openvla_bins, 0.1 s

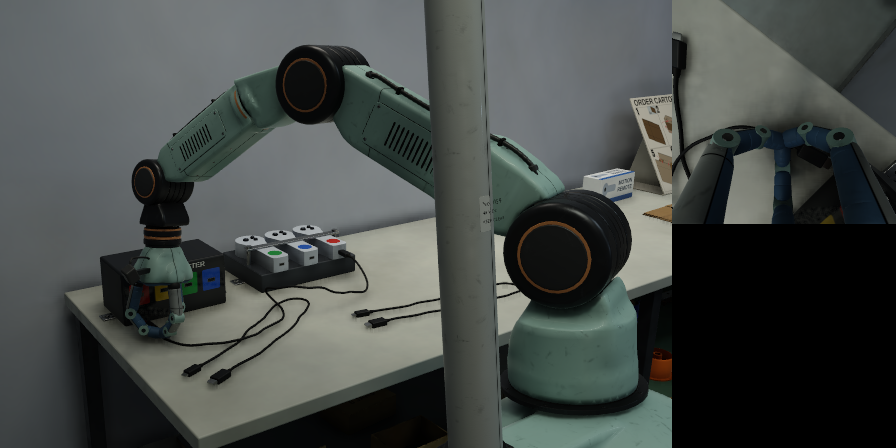R -283 183 1198, -3 100 9, -66 -9 75, 0, tips 0 -5 133, 7 2 133, -6 2 133. Base. Camera 525, 1 -96 -29

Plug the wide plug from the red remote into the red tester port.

128 128 128 128 128 128 57 128 128 128 128 128 128 128 128 128 128 128 128
